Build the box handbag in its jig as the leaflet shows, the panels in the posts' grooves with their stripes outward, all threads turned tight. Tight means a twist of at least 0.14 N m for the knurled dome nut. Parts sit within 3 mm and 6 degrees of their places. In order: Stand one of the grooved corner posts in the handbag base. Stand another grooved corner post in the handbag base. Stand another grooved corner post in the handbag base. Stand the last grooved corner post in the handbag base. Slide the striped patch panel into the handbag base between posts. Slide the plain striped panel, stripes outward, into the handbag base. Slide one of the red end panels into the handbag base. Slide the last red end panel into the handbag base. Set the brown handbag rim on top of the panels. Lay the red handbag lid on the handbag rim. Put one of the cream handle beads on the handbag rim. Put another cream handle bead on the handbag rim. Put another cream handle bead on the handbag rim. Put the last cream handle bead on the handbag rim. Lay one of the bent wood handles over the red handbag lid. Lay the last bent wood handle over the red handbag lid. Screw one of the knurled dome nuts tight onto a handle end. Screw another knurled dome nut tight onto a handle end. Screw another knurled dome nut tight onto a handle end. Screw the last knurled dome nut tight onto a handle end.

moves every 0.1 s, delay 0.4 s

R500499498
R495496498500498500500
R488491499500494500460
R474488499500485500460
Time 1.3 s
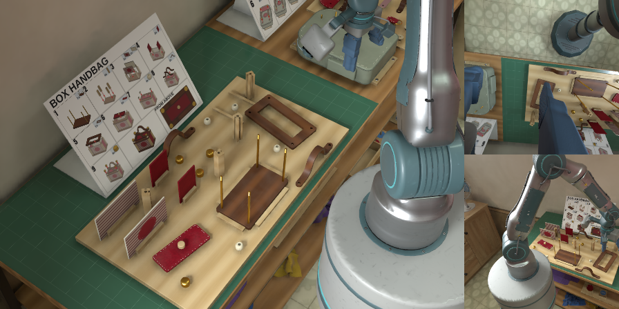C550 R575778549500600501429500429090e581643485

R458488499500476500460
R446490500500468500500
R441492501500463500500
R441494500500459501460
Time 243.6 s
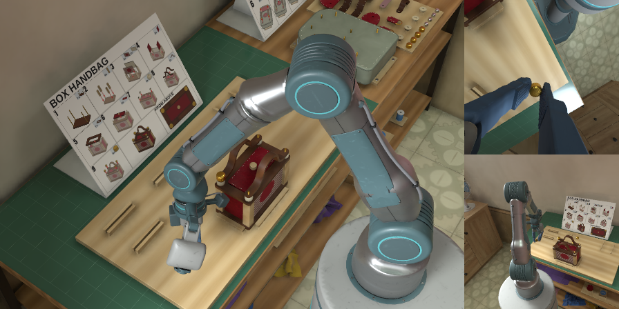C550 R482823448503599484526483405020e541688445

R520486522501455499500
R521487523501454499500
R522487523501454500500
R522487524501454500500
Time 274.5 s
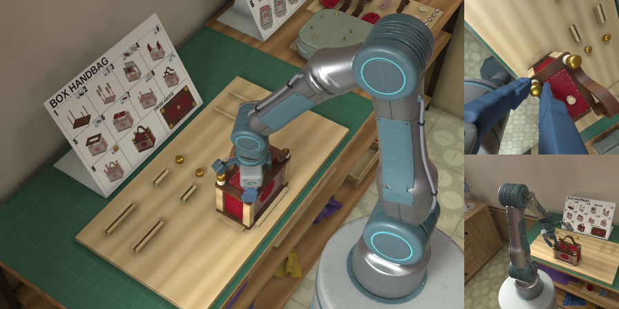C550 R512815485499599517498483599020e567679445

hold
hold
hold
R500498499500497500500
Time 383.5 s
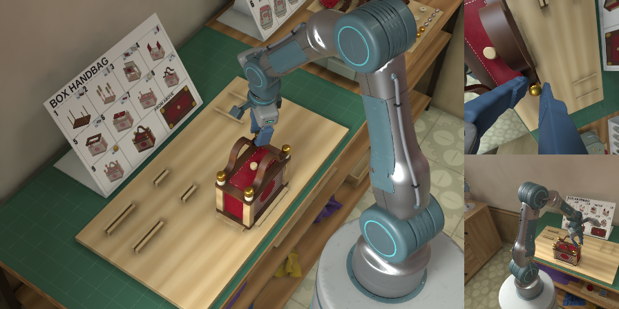C550 R519813529496599516473483595025e563684464

R514456484493500498500
R517455481492500497500
R519459480493500497500
R518464481494500498500
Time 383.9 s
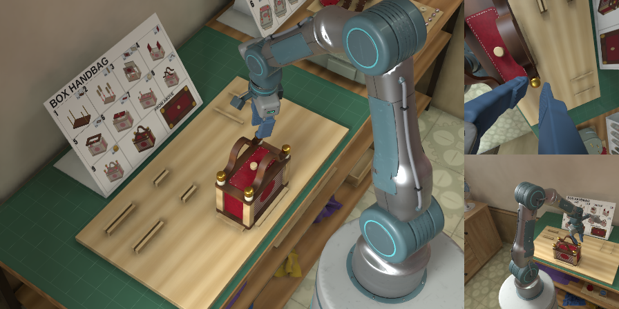C550 R520803527496599513473486595026e568681459

R515473484495500498500
R511482489
R506492494498500499500
hold
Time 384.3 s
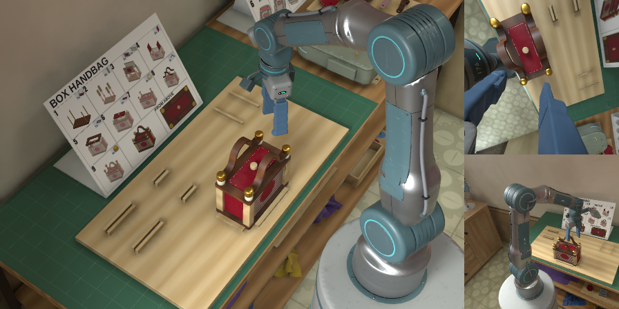C550 R527787520499600504473496596060e576678449

hold
hold
hold
hold
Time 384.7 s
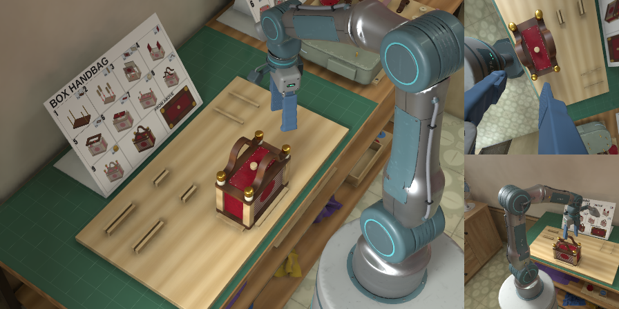C550 R530782517500600501473499596060e578677446

hold
hold
hold
hold
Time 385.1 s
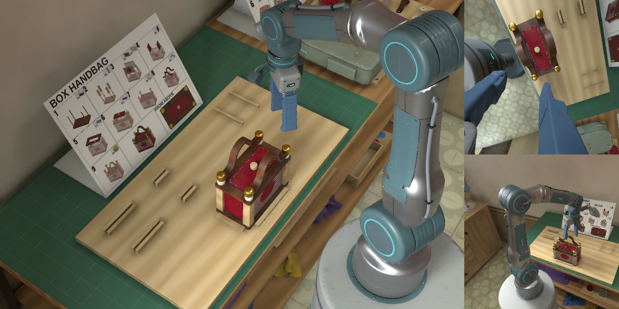C550 R530782517500600501473500596060e578677446

hold
hold
hold
hold
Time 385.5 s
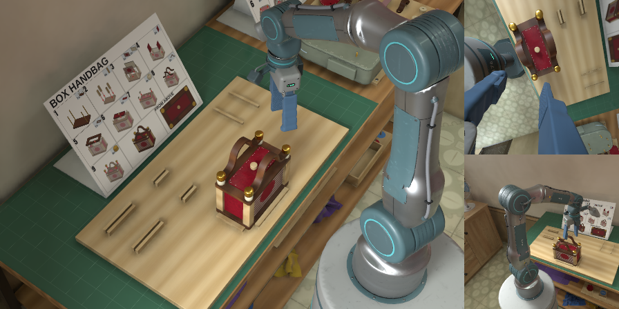C550 R530782517500600501473500596060e578677446

done
